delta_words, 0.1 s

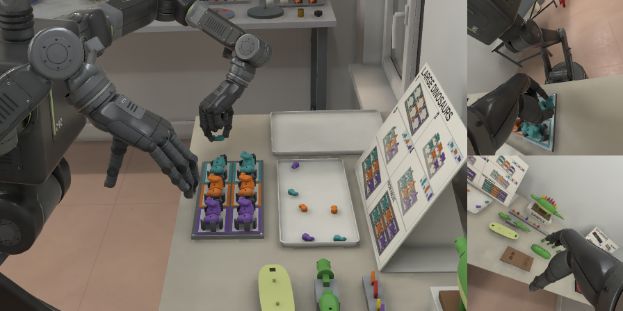R -138 493 891, 0 100 0, 99 0 -12, 96, tips 15 -12 123, 21 106 124, 4 106 125, -13 107 122, -28 104 102. L -70 751 1579, 2 100 -3, 88 -1 47, 13, tips 15 -26 125, 15 -63 126, 6 -44 71, -10 -40 63, -22 -39 57. Base. Camera 827, -2 46 89, 100 4 0

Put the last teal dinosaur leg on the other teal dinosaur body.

R right 0 tipaway 0 L left 3 up 1 near 28 cw 27 close 13t500496499i500503499m500500500r500500500l500500500
